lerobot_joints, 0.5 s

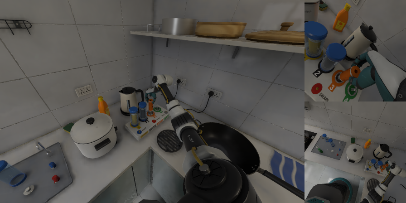R joints 46 46 65 54 -83 -30, 554 -550 980, 0 0 -100, 97 24 0, 27, tips 15 25 124, 24 67 125, 6 68 125, -10 43 56, -22 41 51. Torso joints 347. Base. Head -45 34. Camera 73 -69 1465, 56 -59 -58, -71 -71 2
{"j1.pos": 46.2, "j2.pos": 45.5, "j3.pos": 65.3, "j4.pos": 53.7, "j5.pos": -83.2, "j6.pos": -30.1, "grip.pos": 28, "thumb_x.pos": 14.6, "thumb_y.pos": 25.3, "thumb_z.pos": 124.4, "index_x.pos": 23.8, "index_y.pos": 67.2, "index_z.pos": 125.5, "middle_x.pos": 5.7, "middle_y.pos": 67.6, "middle_z.pos": 125.0, "ring_x.pos": -10.1, "ring_y.pos": 43.3, "ring_z.pos": 56.2, "little_x.pos": -21.7, "little_y.pos": 41.4, "little_z.pos": 50.7, "t1.pos": 347.3, "forward.pos": 0.0, "left.pos": 0.0, "turn_left.pos": 0.0, "pan.pos": -45.1, "tilt.pos": 33.9}

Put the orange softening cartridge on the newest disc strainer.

{"j1.pos": 45.1, "j2.pos": 45.7, "j3.pos": 64.1, "j4.pos": 55.3, "j5.pos": -81.4, "j6.pos": -30.9, "grip.pos": 13, "thumb_x.pos": 17.0, "thumb_y.pos": 50.4, "thumb_z.pos": 116.3, "index_x.pos": 21.8, "index_y.pos": 53.7, "index_z.pos": 121.3, "middle_x.pos": 5.6, "middle_y.pos": 55.9, "middle_z.pos": 120.8, "ring_x.pos": -10.3, "ring_y.pos": 42.7, "ring_z.pos": 56.0, "little_x.pos": -21.2, "little_y.pos": 41.1, "little_z.pos": 51.3, "t1.pos": 347.3, "forward.pos": -0.1, "left.pos": 0.2, "turn_left.pos": 0.0, "pan.pos": -45.0, "tilt.pos": 33.9}
